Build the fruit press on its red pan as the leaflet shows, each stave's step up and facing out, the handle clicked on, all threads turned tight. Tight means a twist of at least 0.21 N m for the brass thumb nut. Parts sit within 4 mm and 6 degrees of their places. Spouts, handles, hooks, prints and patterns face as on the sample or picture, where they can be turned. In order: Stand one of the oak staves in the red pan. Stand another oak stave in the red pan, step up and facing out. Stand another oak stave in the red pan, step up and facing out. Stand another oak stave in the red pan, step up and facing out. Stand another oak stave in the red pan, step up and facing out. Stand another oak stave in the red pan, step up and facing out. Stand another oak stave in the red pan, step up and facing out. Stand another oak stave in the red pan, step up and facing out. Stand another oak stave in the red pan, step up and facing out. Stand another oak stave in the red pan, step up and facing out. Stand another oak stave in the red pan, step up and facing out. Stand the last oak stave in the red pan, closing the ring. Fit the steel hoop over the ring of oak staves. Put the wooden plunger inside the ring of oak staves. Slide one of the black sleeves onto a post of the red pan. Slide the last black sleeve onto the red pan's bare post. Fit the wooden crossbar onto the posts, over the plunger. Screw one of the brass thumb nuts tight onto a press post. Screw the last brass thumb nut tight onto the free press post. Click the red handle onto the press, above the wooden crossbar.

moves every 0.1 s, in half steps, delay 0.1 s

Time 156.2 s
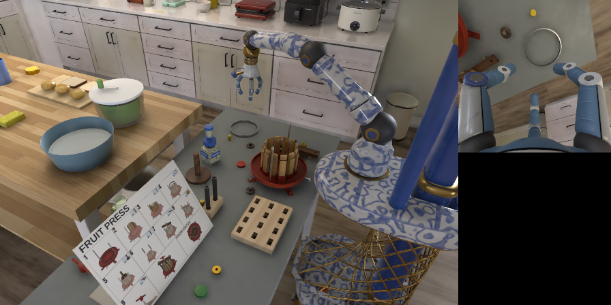C537 R524678594500600500495500600069t500457646i537521647m463521647e575607531

hold
R498520502t500497500i502501500m498501500
R494544506t500492500i507504500m493504500
R489572513t500487500i511507500m488507500
R485590515t500484500i515509500m485509500
R485604517t500482500i516509500m484509500
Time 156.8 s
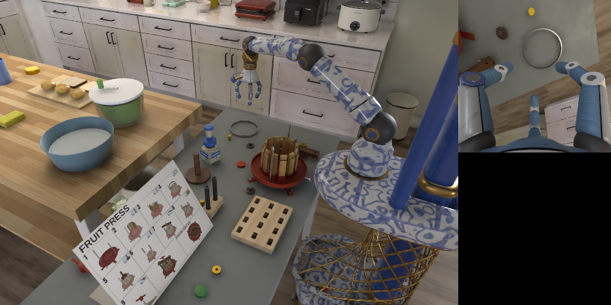C537 R523686596500600500495500600083t500450646i543525647m457525647e574611533

R485610517500502500500t500482501i516509500m484509500
R487604515t500485501i516509500m484509500
R489590511t500485500i514508499m486508499
R492564506502500502500t500489499
R498540502t500494499i504502500
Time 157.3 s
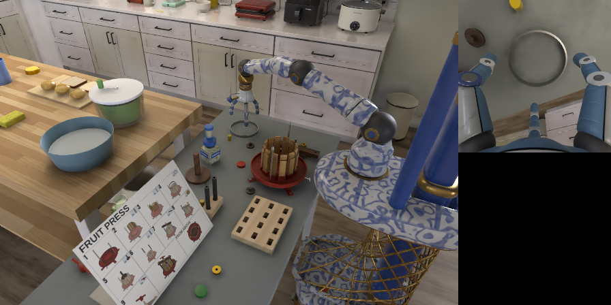C537 R519713599501600499495501600139t500423647i567539647m432539647e569629539

R500518502t500499500
R500506500
hold
hold
hold
